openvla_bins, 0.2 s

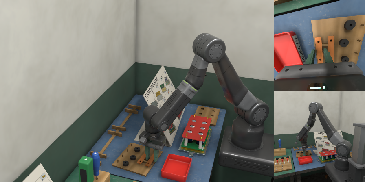R 68 307 1572, -1 90 43, -90 -20 38, 30. Base. Camera 1766, 2 -90 -43

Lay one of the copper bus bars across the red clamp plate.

128 128 128 128 128 128 0 128 128 128
